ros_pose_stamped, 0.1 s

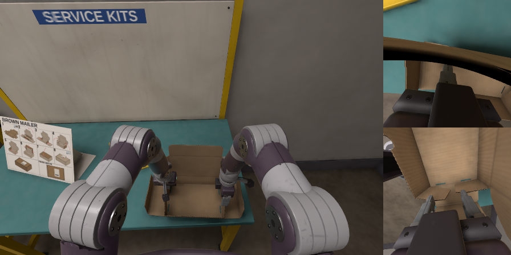R 408 -134 98, -3 0 -100, 100 -1 -3, 66. L 458 122 84, 20 0 -98, -1 -100 -1, 0. Base. Camera 23 1 891, 72 1 -70, 2 -100 0
right_pose: {position: {x: 0.4080, y: -0.1341, z: 0.0977}, orientation: {x: -0.710, y: -0.704, z: 0.009, w: 0.011}}
right_gripper: {position: 0.0658}
left_pose: {position: {x: 0.4581, y: 0.1215, z: 0.0843}, orientation: {x: -0.995, y: 0.007, z: -0.103, w: 0.002}}
left_gripper: {position: 0.0000}
base: {forward: 0.0000, left: 0.0000, turn_left: 0.000}

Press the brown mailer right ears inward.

right_pose: {position: {x: 0.4249, y: -0.1339, z: 0.0838}, orientation: {x: -0.710, y: -0.704, z: 0.005, w: 0.007}}
right_gripper: {position: 0.0660}
left_pose: {position: {x: 0.4582, y: 0.1223, z: 0.0794}, orientation: {x: -0.995, y: 0.007, z: -0.101, w: 0.002}}
left_gripper: {position: 0.0050}
base: {forward: 0.0002, left: -0.0001, turn_left: 0.000}
